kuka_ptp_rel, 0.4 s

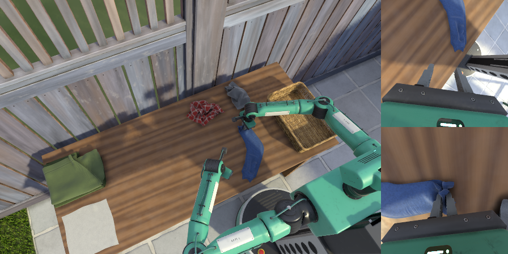R joints 74 7 -91 71 77 -81 -25, 624 50 816, -1 1 -100, 100 1 -1, 10. L joints 67 89 -71 130 106 -71 -22, 389 335 983, 0 -42 -91, -86 -46 21, 50. Torso joints 637. Base. Camera 119 675 2326, 39 -19 -90, -43 -90 1

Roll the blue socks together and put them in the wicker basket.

R: PTP_REL {A1 -0.07, A2 0.31, A3 -0.04, A4 1.03, A5 -0.21, A6 -0.12, A7 0.73}
R: GRIP(4.8)
